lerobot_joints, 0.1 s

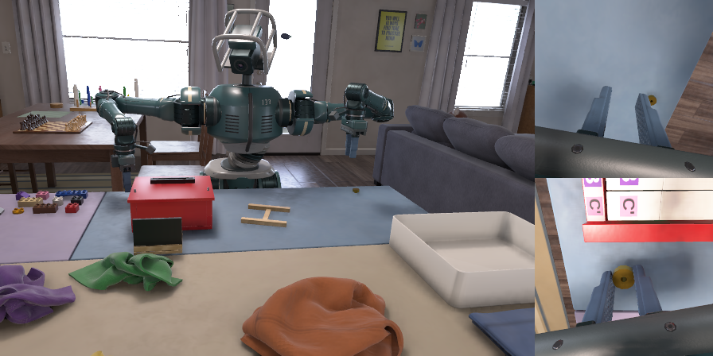R joints 83 113 -91 135 -93 83 -81, 231 -429 43, -1 0 -100, 97 23 -1, 23. L joints 114 83 -92 129 -73 105 -41, 310 331 180, 1 0 -100, -100 -1 -1, 30. Torso joints 264. Base. Camera 1605 -227 507, -93 19 -30, 19 98 4
{"right_j1.pos": 83.4, "right_j2.pos": 112.7, "right_j3.pos": -91.4, "right_j4.pos": 134.6, "right_j5.pos": -93.3, "right_j6.pos": 83.3, "right_j7.pos": -81.4, "right_grip.pos": 21, "left_j1.pos": 114.4, "left_j2.pos": 82.9, "left_j3.pos": -91.6, "left_j4.pos": 129.1, "left_j5.pos": -73.4, "left_j6.pos": 105.0, "left_j7.pos": -40.9, "left_grip.pos": 27, "t1.pos": 263.7, "forward.pos": 0.0, "left.pos": 0.0, "turn_left.pos": 0.0}

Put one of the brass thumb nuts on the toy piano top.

{"right_j1.pos": 88.2, "right_j2.pos": 110.1, "right_j3.pos": -82.5, "right_j4.pos": 133.3, "right_j5.pos": -85.4, "right_j6.pos": 94.2, "right_j7.pos": -82.6, "right_grip.pos": 0, "left_j1.pos": 114.3, "left_j2.pos": 83.0, "left_j3.pos": -91.7, "left_j4.pos": 129.1, "left_j5.pos": -73.5, "left_j6.pos": 104.9, "left_j7.pos": -40.9, "left_grip.pos": 27, "t1.pos": 264.5, "forward.pos": 0.0, "left.pos": 0.0, "turn_left.pos": 0.0}
